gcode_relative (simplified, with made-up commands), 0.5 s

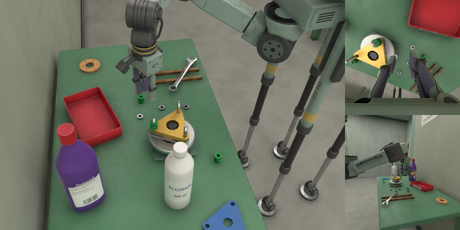R 685 71 153, 0 0 -100, 39 -92 0, 33. Base. Camera 847 765 816, -22 -64 -73, -95 31 2

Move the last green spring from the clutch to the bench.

G91 G1 X2.4 Y72.8 Z-11.5
